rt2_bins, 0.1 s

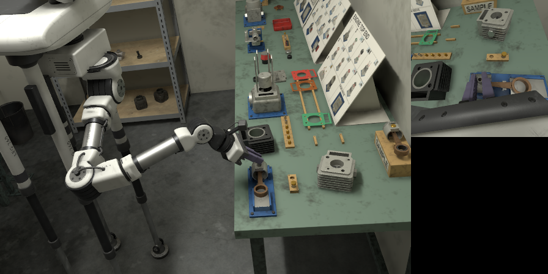R 760 -71 86, 64 35 -69, 48 -88 -1, 12. Base. Camera 1020 -1065 912, -32 75 -57, 95 29 -15

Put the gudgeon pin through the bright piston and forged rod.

0 127 128 127 128 128 128 254 128 128 128
